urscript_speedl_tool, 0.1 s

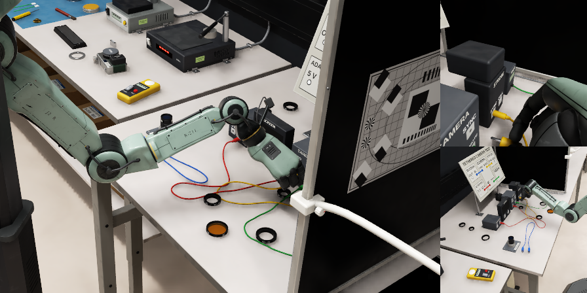R 245 1028 1406, 36 89 28, 61 0 -79, 0, tips 22 43 129, 26 66 131, 8 54 76, -14 51 68. Base. Camera 1098, 3 55 83, 100 -5 0

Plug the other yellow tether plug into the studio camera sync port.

speedl(in_tool([0.000, 0.000, 0.000, 0.00, 0.00, 0.00]), a=5)
rq_move(255)
set_thumb([0.000, -0.015, 0.005])
set_index([0.000, 0.010, 0.005])
set_middle([0.000, 0.000, 0.000])
set_ring([0.000, 0.000, 0.000])
set_base([0.000, 0.000, 0.00])
